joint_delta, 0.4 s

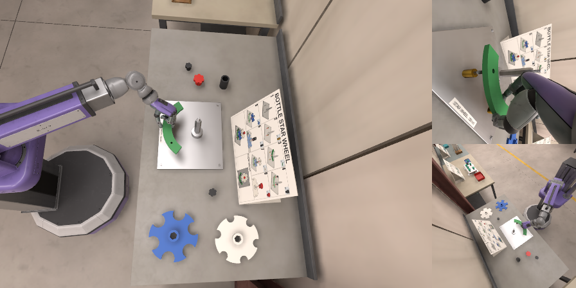R joints -24 90 58 -47 -72 24, 647 108 96, -4 -58 -81, 100 -7 0, 16, tips 16 19 122, 16 67 123, 7 33 70, -8 28 64, -17 30 56. Torso joints 587. Base. Camera 702 -308 1054, 14 31 -94, 99 -9 12

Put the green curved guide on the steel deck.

R499485497488521510485t501521495i502479495m500500501r500500499l501500500 B500500500
